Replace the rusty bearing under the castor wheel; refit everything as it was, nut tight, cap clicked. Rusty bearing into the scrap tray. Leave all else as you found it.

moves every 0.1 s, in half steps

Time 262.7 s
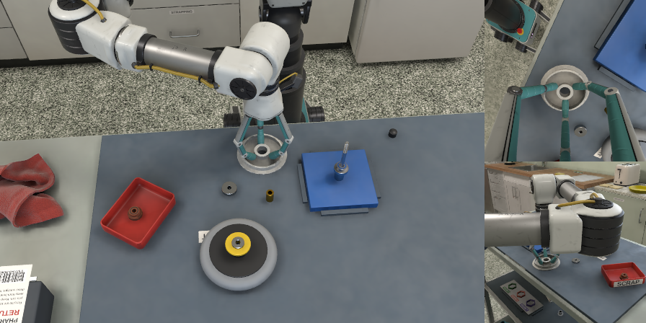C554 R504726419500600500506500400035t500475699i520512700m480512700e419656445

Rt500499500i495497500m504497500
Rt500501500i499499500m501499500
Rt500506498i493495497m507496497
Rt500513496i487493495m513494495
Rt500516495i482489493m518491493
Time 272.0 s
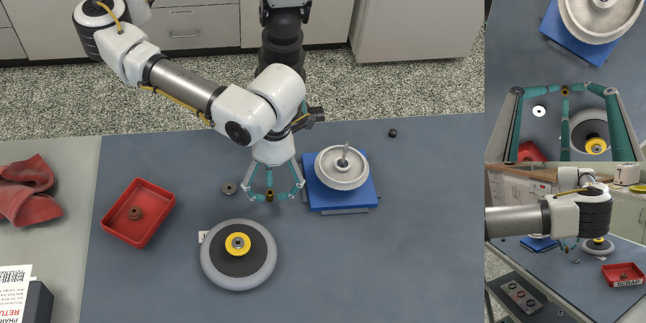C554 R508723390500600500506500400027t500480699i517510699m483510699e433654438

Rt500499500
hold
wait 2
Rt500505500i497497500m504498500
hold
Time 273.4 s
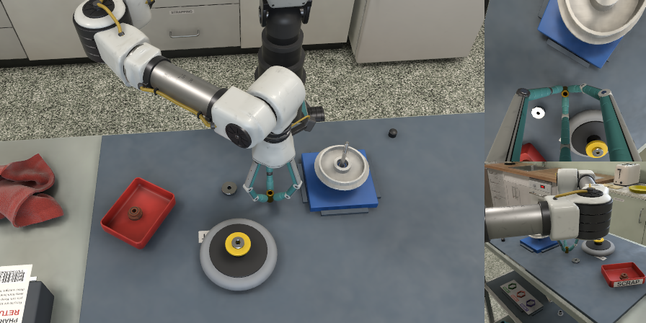C554 R508724390500600500506500400013t500487700i510506700m488507700e433654438

Rt500511496i490494496m514492495
Rt500508498i492495497m511494496
R502490504t500507498m510493496
R502474504i491495497m510493496
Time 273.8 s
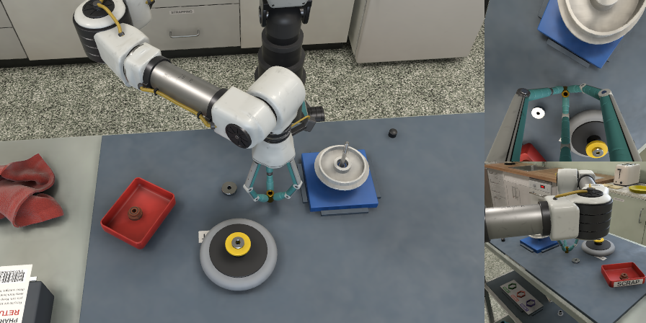C554 R508724390500600500506500400010t500489699i510506699m489507699e433654438

R512448505
R527422509m511493495
R550404516i490495496
R571396523t500508497m512492495e553448481
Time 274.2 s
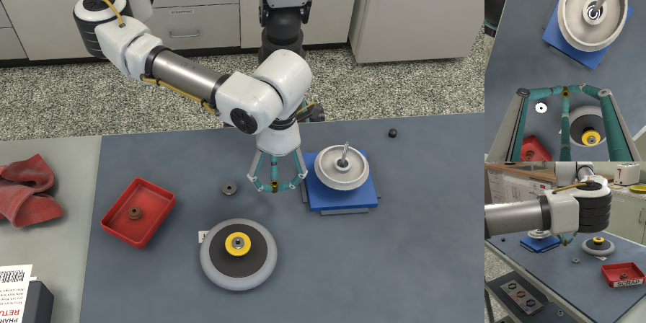C554 R511714391501600500506500400010t500489699i510506699m489507699e435650437

R587398527e565448479
R595400529i489495496e573448480
R600404531e582446482
R601406533e586450485
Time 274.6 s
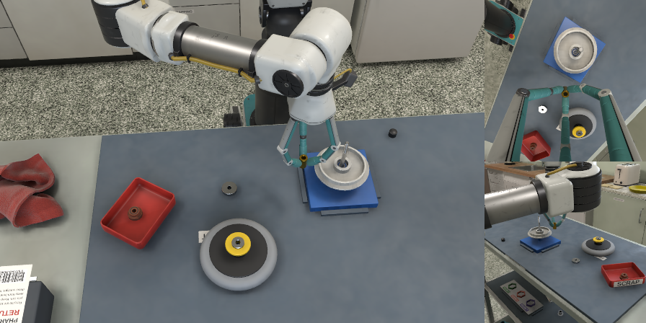C554 R526698395500600500506500400010t500489699i509506699m489507699e447641433

R600416531t500509497m513492495e588452488
R595434529e584464490
R579458524i488494495m513491495
R554486518
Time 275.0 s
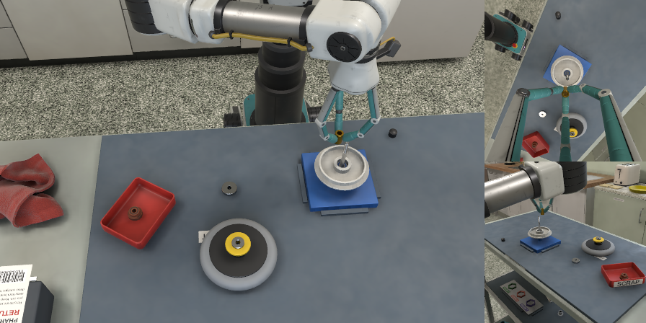C554 R541687399500600500506500400010t500490699i509506699m489507699e461634431

R529502510i487494495m514491494
R512508507
R504508505
hold
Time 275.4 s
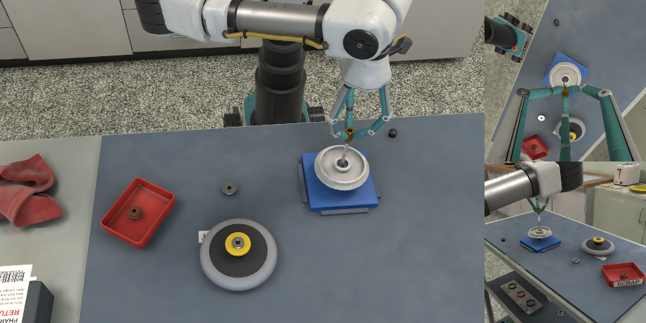C554 R545687401500600500506500400010t500489699i509506699m489507699e463634431

hold
hold
hold
R504504503
R504512505
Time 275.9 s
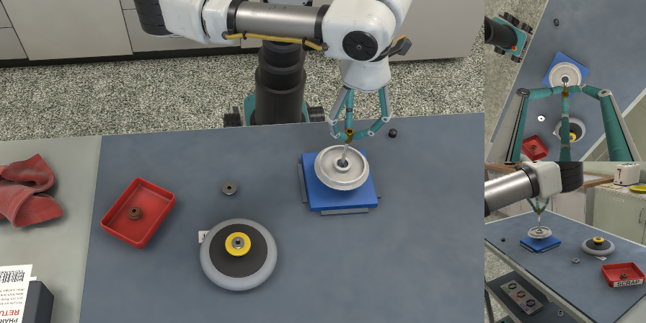C554 R545688401500600500506500400010t500489699i509506699m489507699e463634431

R504520505
R504520505
R504514503
hold
